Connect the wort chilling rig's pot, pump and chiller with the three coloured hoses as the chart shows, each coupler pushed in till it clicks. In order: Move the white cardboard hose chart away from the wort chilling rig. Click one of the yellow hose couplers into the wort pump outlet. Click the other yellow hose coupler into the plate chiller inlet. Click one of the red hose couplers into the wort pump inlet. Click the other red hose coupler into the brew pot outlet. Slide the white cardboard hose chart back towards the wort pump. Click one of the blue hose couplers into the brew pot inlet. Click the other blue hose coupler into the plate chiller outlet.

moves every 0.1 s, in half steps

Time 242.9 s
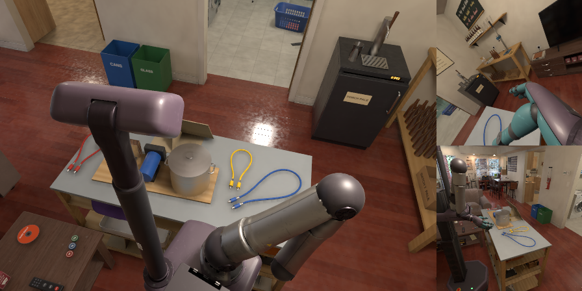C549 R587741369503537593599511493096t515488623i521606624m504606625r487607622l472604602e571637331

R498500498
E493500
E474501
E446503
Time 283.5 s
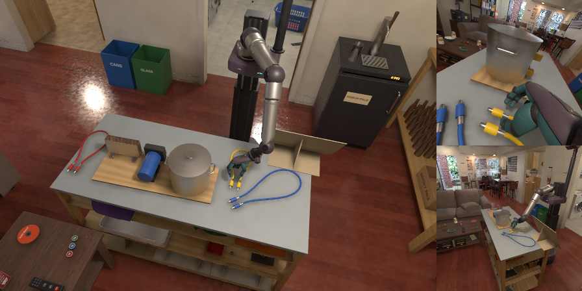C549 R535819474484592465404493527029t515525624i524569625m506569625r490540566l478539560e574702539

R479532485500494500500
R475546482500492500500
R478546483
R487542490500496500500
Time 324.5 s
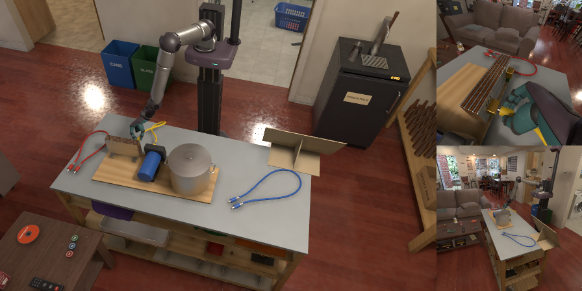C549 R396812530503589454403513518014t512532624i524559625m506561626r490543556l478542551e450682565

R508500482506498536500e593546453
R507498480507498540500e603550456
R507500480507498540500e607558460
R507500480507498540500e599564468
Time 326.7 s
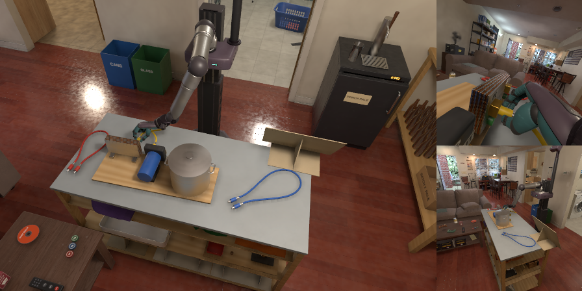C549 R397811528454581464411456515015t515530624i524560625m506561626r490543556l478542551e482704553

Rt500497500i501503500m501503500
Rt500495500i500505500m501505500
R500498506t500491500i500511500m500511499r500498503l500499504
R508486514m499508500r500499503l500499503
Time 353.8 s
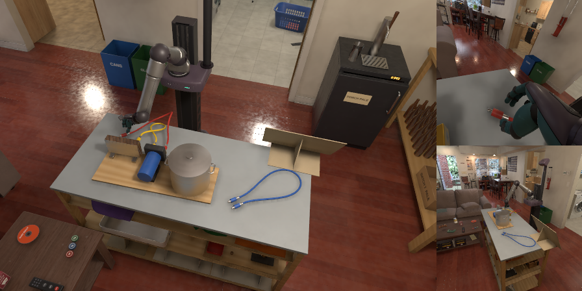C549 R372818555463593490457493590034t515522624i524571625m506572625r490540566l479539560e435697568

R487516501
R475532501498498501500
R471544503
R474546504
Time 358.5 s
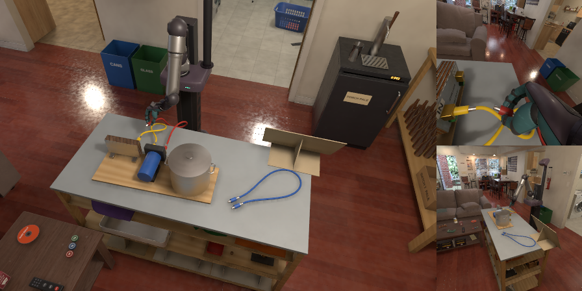C549 R414799552476592470426503568015t515531624i524560625m507561625r490543556l478542551e456674589

R631476468496472495500t502520493i498490497m498489495e536484531
R633488466498472494500e539496517
R631504462498472494500
R630520458498472494500
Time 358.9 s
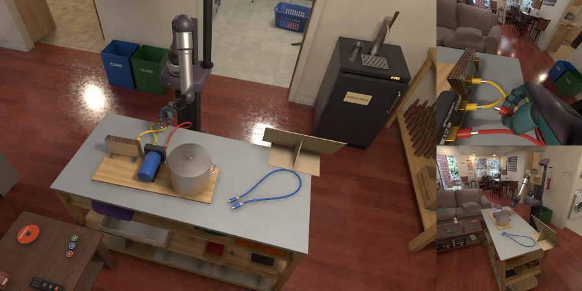C549 R437797545484592465417506555015t515531624i524561625m506562625r490543556l478542551e463673593

R626534455498472494500
R620546451498474494500
R616556451497474493500
R612562452497474493500t502521493i498489496m500488495e558558461
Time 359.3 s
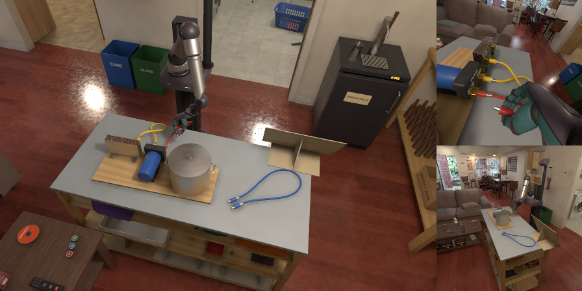C549 R458804536492592462409509541015t515531624i524560625m506562625r490543556l478542551e471679587

R612566452497474493500e560562462
R612566452498474494500t503524491i497487495m500486494e559566464
R603562449498476494500t504527489i497486495m499485493e551566465
R583556449498480494500t504529488i497486494m499484492e539562468
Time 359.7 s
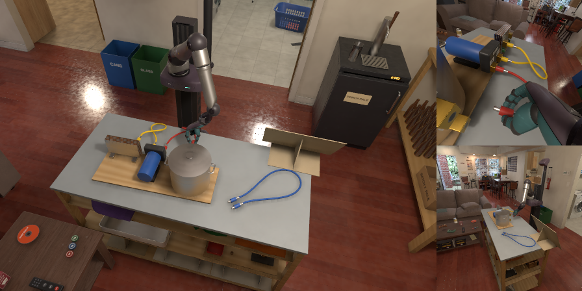C549 R477815527501592461405512527015t514531624i524560625m506561626r490543556l478542551e480690581

R557544452499484496500
R529530459t504526490i498487495m499486493
R510516470499496498500t504524491i498489496m499487494
R500506483t504520493i499491497m499489495
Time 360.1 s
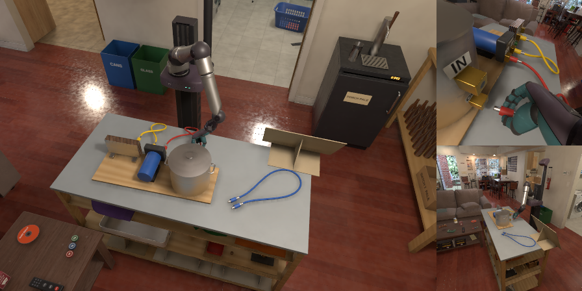C549 R484822520505592461403514521015t514531624i524560625m506561625r490543556l478542551e484697576

Rm500489495
hold
Rt503523491i498489495m500487494
Rt504526490i497487495m499486493
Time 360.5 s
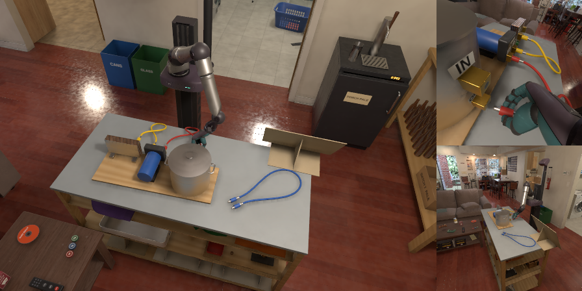C549 R484822519505592461403514521015t515531624i524560625m506561625r490543556l478542551e483698576

Rt504529488i497486494m499484492
R497498499497508499500
R496496495496514500500
R494496490496514501500m499485493
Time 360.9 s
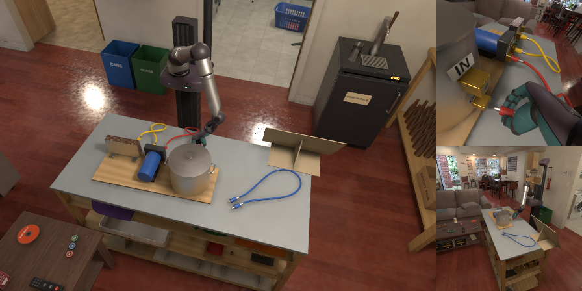C549 R484822518504591460404515524014t514531624i523560625m506561625r490543556l478542551e483698576

R494498485t504521493i498490497m499488495
R494498485t504520493m500489495
R497498486t504521493m500488495
R498498488t503520493i499490496m500489495
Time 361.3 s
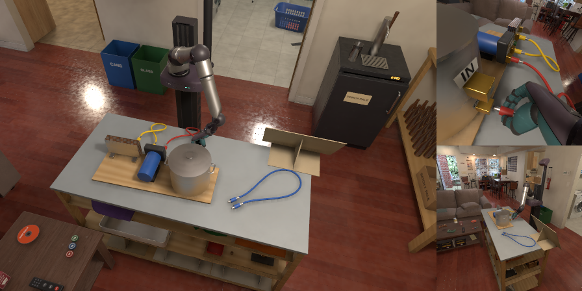C549 R483822515502591459405514527015t515531624i523560625m507561625r490543556l478542551e483700574

R498498488t503523491i499488495m499487494
R496498491t503520493i499490496m499489495
hold
Rt503522493m499488495
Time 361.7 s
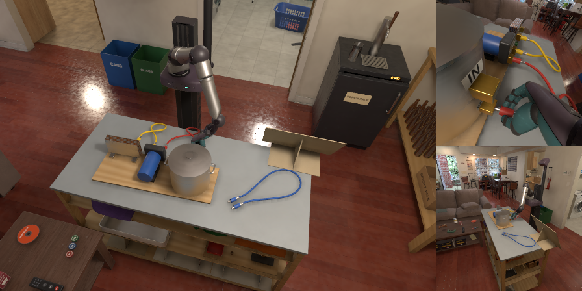C549 R483822514502591459405514527015t514531624i524560625m506561625r490543556l478542551e482700574

Rt504525491i498488496m499487494
R498498501t505527489i498487495m499485493
Rt505529488i498486495
R497498499
R497498493
R498498488
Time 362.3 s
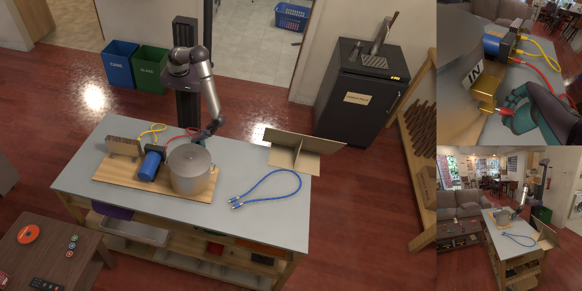C549 R483822513502591459405514527014t514531624i524560625m506561625r490543556l478542551e482701574

R496498484
R497498482497500499500
R497498482
R500498483498500507500
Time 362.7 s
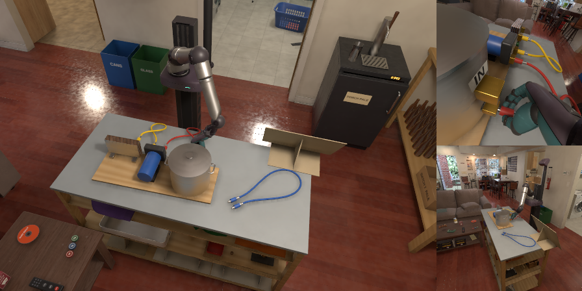C549 R483822512502591459405514527014t513532624i524560625m506562625r490543556l478542551e482701573

R502498482501500519500
R504498483503498531500t508528488i497486494m499483492
R506498483506498536500e551558499
R506498483506498538500
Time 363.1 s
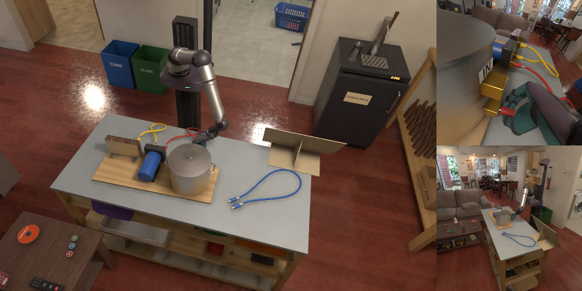C549 R483822511489592462404500527014t513532623i523560625m505562625r490543556l478542551e487707572

R506498483505500541500
R504498481505500541500t505528489m500484493
R504500483505500541500
R504500483505498541500
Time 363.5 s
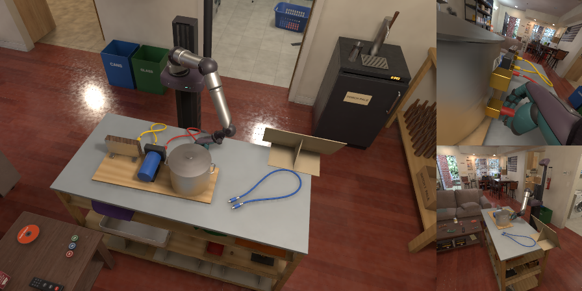C549 R483821510468589467407476527014t512532623i523560625m505562625r490543556l478542551e494718572

R505502485505498541500
R503502486502498533500
hold
R497500493499498509500
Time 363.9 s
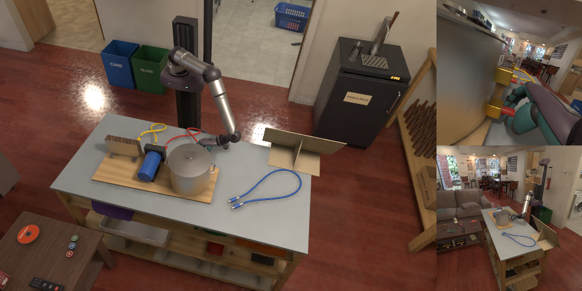C549 R484822510451582469413458526014t512533623i523561625m505563626r490543556l478542551e499730572

R496500500
R496500506
R498500511
R498498511
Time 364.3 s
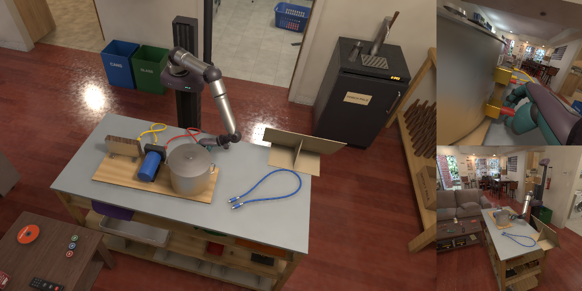C549 R484822510451581469413457525014t513533623i523561625m506562626r490543556l478542551e500729573

hold
R497498510
hold
hold
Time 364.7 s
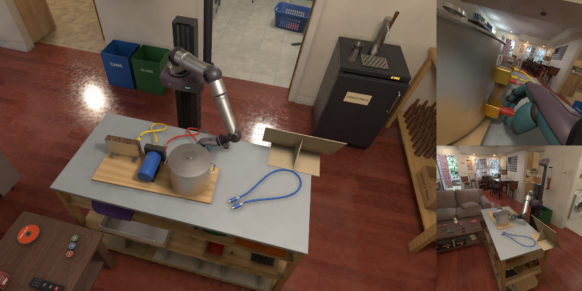C549 R484821510451581468413457525014t514532624i524560625m506562626r490543556l478542551e500728573

R498500507t503521492i498489496m499488494
R498500505t501507498i499496499m500496498
Rt500499500i500501500m500501500
R497500503t500497500i500503500m500503500
Rt500496500i500505500m500505500
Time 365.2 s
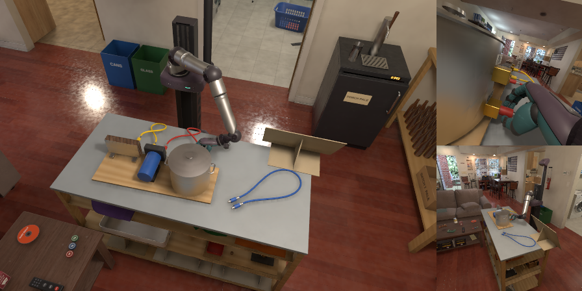C549 R483822511451581469413457525019t514529624i524563625m506564626r490543556l478542551e500729573

R500496504t500488500i500514500m500513499r500498503l500499504
R508484514t500488500i500511500m500510499r500499503l500499503
R518466525t501493500r500498506l501498506
R531444535504498500500m500501500r500499504l500500503e517454528
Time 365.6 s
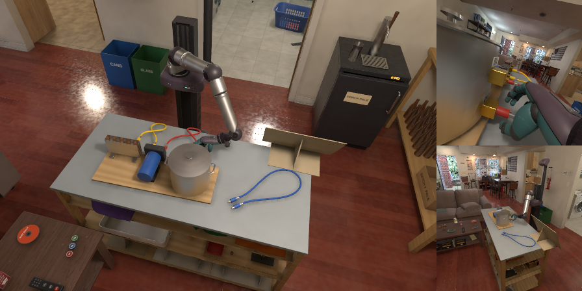C549 R485819513451581469413457525041t514519624i524574625m506575625r490541561l478540555e500727574

R539426539510494503500l500500503e515442533
R537414535521488505500r500500502l500500502e505434530
R530410527532482505500r500500502e494430524
R524408518540478504500t500500501r500500502e486430520
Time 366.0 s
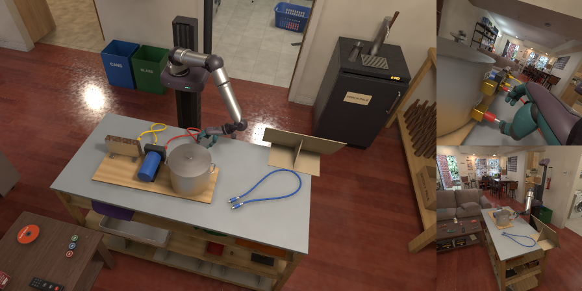C549 R491805518451584476413453512041t515519624i524574625m506575625r490541564l478540558e502716579

R522408513543476505500r500500502l500500501e482434520
R520408514543476505500r500500502e482440520
R520408512543476507500
R520408512543476507500r500499501
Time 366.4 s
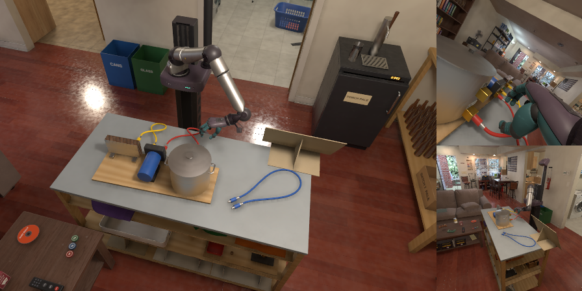C549 R495790521451587491414450487041t515519625i524574625m506575625r490541566l478540559e498704582

R521408511543476505500l501499501
R522410513543476505500
R520410514543474505500
R520410514543474505500
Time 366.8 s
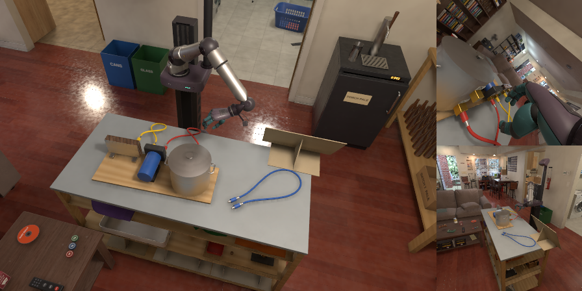C549 R499775523449586505419455463041t515519625i524574625m506575625r490540566l479539560e494696585

R520410514543476505500
R521412511543476507500
R520414512543476505500e491476516
R518424512538478504500
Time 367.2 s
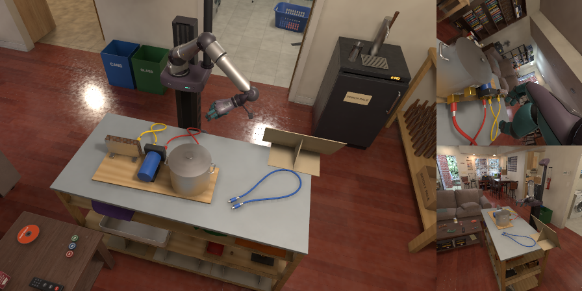C549 R503760525445582519427465442041t515519625i524574625m506575625r490540566l479539560e491690588

R515436511529482504500
R510460509519488504500
hold
R499492503504498500500
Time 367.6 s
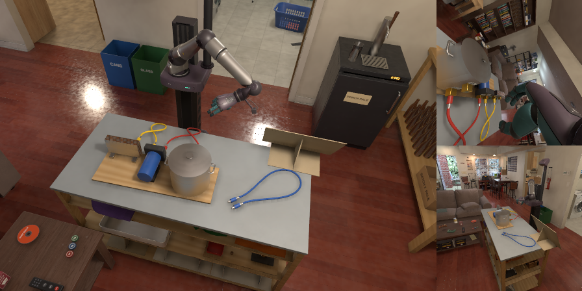C549 R505754526443578524432470433041t515519625i524574625m506575625r490540566l479539560e490688590

hold
hold
hold
B500501500
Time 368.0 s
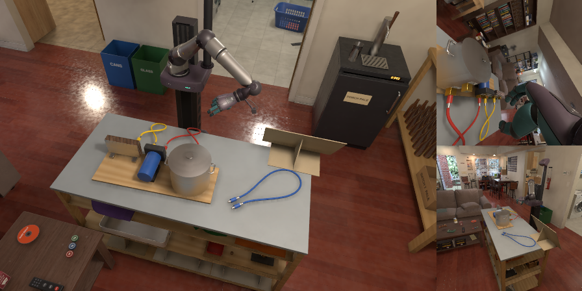C549 R504753526443578525431471433041t515519625i524574625m506575625r490540566l479539560e490688590

B499504500
B498510500
R501500504 B498516500
B497521500
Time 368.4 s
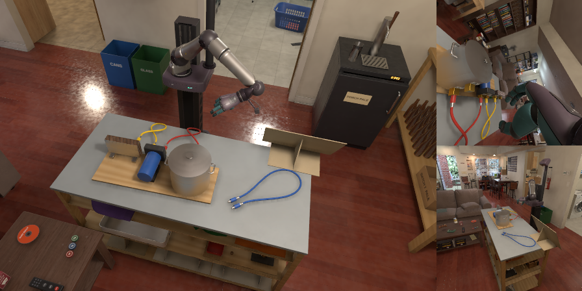C549 R509753526443578525431471433041t515519625i524574625m506575625r490540566l479539560e494688589

B496526500
B495531499
B494535499
B493540500
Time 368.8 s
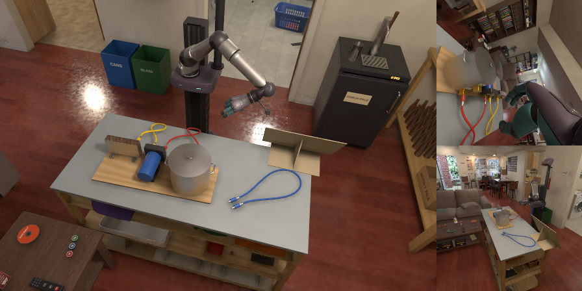C549 R523754524443578525431471433041t515519625i524574625m506575625r490540566l479539560e507688588

B493544500
B493548499
B492551499
B491554499
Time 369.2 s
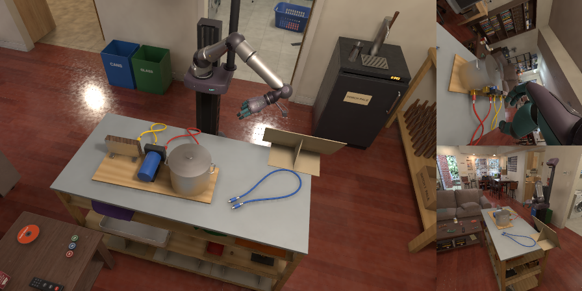C549 R545754522443578525431471434041t515519625i524574625m506575625r490540566l479539560e528688586

B491558500
B490560500
B490562499
B490564499
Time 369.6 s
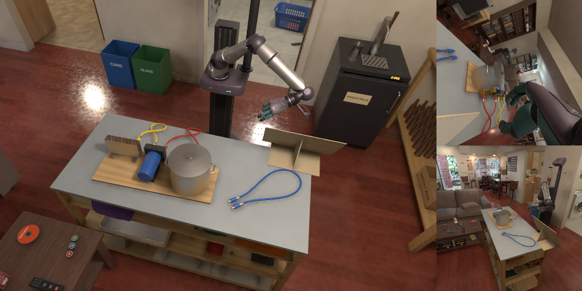C549 R571754520443578525431471434041t515519625i524574625m506575625r490540566l479539560e554688584

B490566499
B489566499
B489567499
B489567500
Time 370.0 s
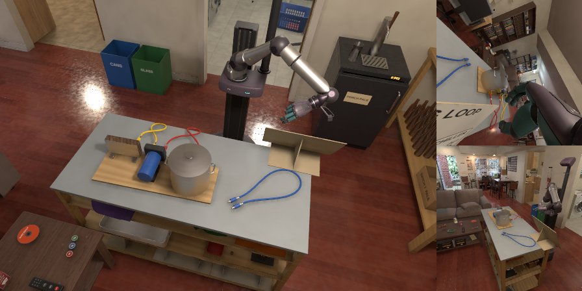C549 R600753517443578525431471434041t515519625i524574625m506575625r490540566l479539560e583688581

B490567500
B490565499
B490564499
B490563499
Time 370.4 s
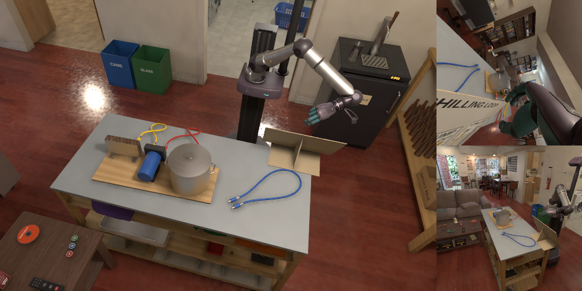C549 R629754514443578525431471434041t515519625i524574625m506575625r490540566l479539560e612688579

B490561499
R499498503 B490558499
B491555500
B492553500
